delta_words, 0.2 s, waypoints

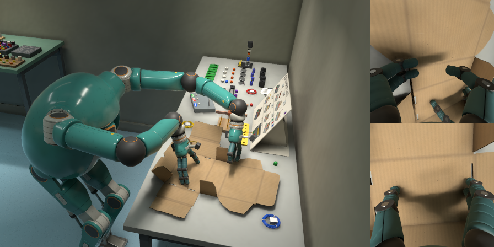R 55 924 1099, 33 93 -17, -38 -3 -93, 126, tips 0 -76 145, 12 74 147, -12 73 147. L 230 901 1132, -5 91 -42, -37 -41 -83, 49, tips 0 33 129, 12 -32 131, -12 -32 131. Base. Camera 943, 2 53 85, 100 -3 0

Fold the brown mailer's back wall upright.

R left 3 down 20 near 4 tipnear 2 tipleft 2 close 8t500522506i500500500m500477506 L left 11 up 17 away 4 tipnear 3 tipright 3 close 1t500499500i500500500m500500500 B500500500
